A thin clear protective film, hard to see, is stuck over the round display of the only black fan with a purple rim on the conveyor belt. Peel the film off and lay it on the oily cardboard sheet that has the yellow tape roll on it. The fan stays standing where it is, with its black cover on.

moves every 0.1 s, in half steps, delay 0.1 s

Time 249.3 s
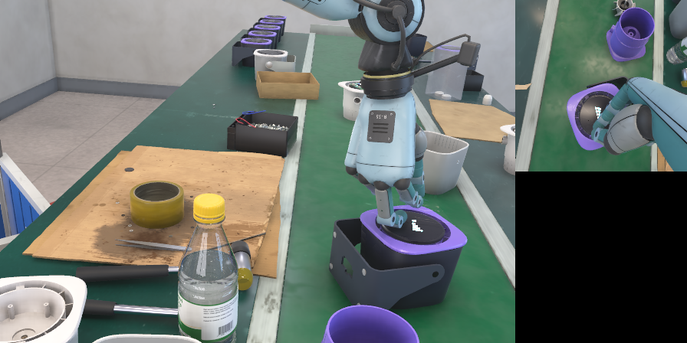C524 R558580414547576544465562430007t518550647i520561649m504588649r488551567l474550561e433492406

hold
hold
hold
hold
hold
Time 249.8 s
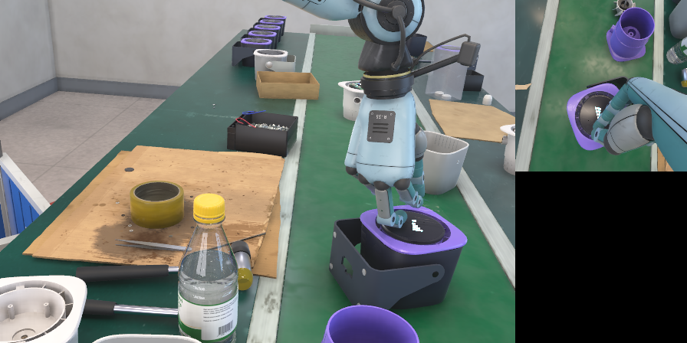C524 R558580414547576544465562430007t518550647i520561649m504588649r488551567l474550561e433492406

hold
hold
hold
hold
hold
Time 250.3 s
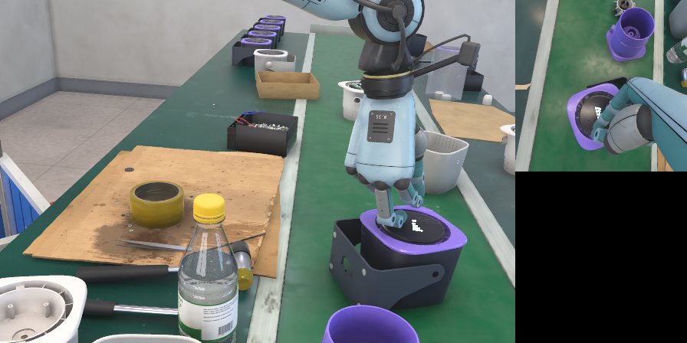C524 R558580414547576544465562430007t518550647i520561649m504588649r488551567l474550561e433492406

hold
hold
hold
hold
hold
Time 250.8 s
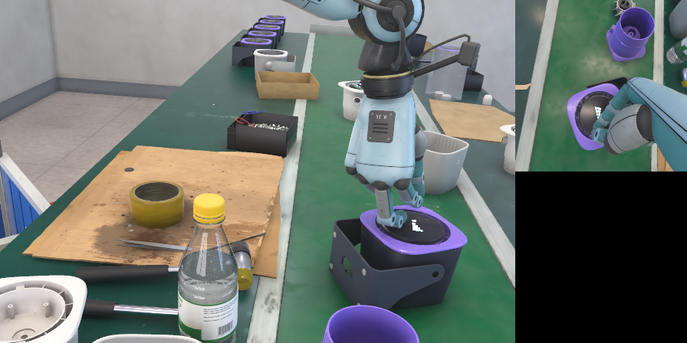C524 R558580414547576544465562430007t518550647i520561649m504588649r488551567l474550561e433492406

hold
hold
hold
hold
hold
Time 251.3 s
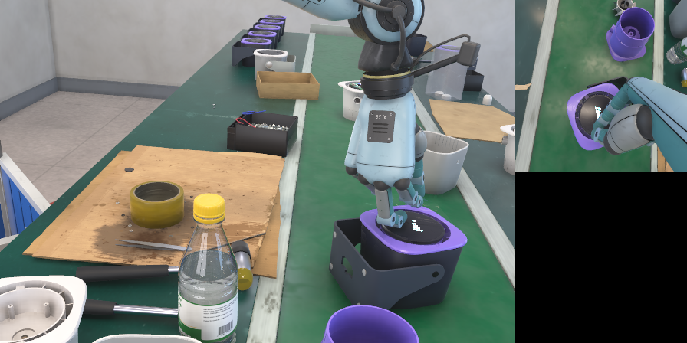C524 R558580414547576544465562430007t518550647i520561649m504588650r488551567l474550561e433492406

hold
hold
hold
hold
hold
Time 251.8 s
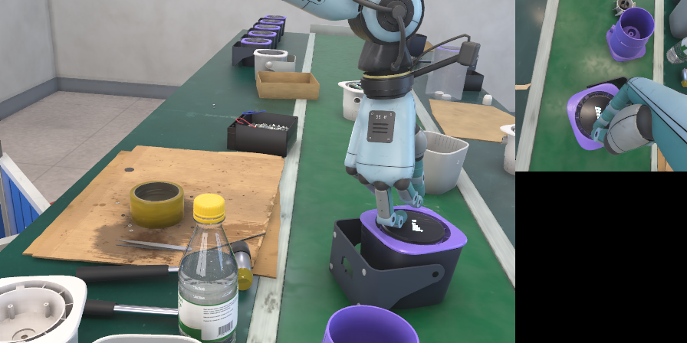C524 R558580414547576544465563430007t518550646i520561649m504588650r488551567l474550561e433492406

hold
hold
hold
hold
hold
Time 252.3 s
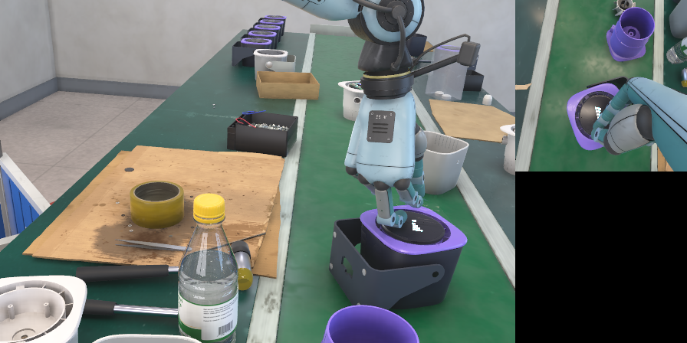C524 R558580414547576544465563430007t518550646i520561649m504588650r488551567l474550561e433492406

hold
hold
hold
hold
hold
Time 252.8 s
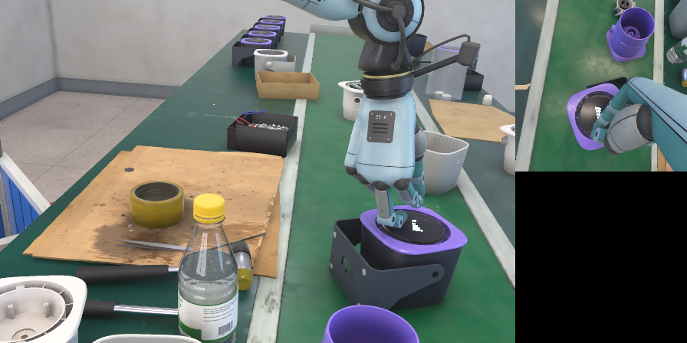C524 R558580414547576544465563430007t518550646i520561649m504588650r488551567l474550561e433492406

hold
hold
hold
hold
hold
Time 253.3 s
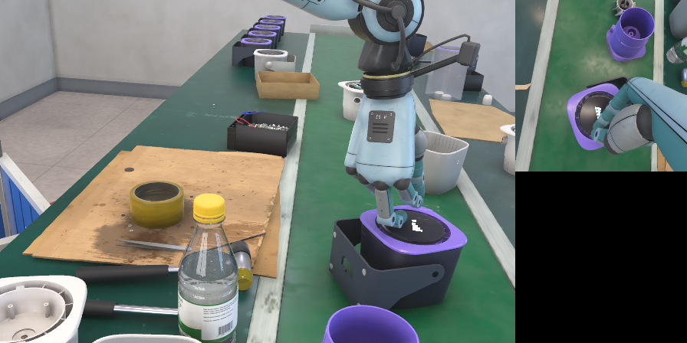C524 R558580414547576544465563430007t518550646i520561649m504588650r488551567l474550561e433492406

hold
hold
hold
hold
hold
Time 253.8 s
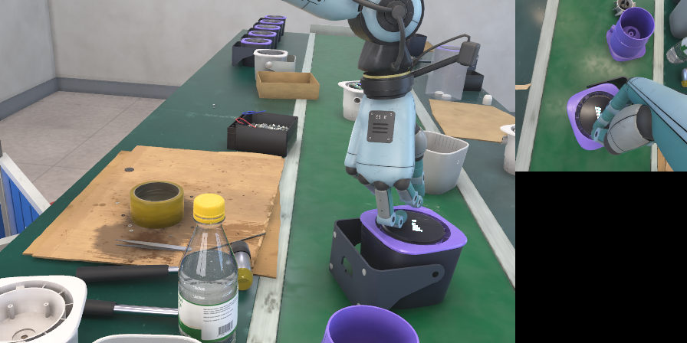C524 R558580414547576544465563430007t518550646i520561649m504588650r488551567l474550561e433492406

hold
hold
hold
hold
hold
